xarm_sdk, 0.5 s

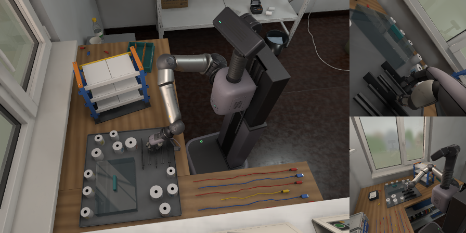R 469 101 85, 10 -2 -99, 98 -17 10, 14, tips 12 26 105, 20 52 105, 5 53 105, -9 34 55. Base. Camera 523 646 1207, -15 -52 -84, -96 28 0
arm.set_servo_cartesian([469.3, 101.3, 84.7, 174.0, 0.2, 80.2])
arm.set_gripper_position(151)
arm.move_thumb(12.4, 25.7, 104.6)
arm.move_index(20.0, 52.4, 105.3)
arm.move_middle(5.4, 52.7, 104.9)
arm.move_ring(-8.5, 34.1, 55.4)
base.move(0.0, 0.0, 0.0)

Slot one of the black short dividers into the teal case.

arm.set_servo_cartesian([470.1, 101.4, 56.6, 173.9, -0.2, 79.7])
arm.set_gripper_position(153)
arm.move_thumb(12.4, 25.8, 104.6)
arm.move_index(20.0, 52.5, 105.4)
arm.move_middle(5.4, 52.8, 104.9)
arm.move_ring(-8.5, 34.1, 55.5)
base.move(0.0, 0.1, 0.0)
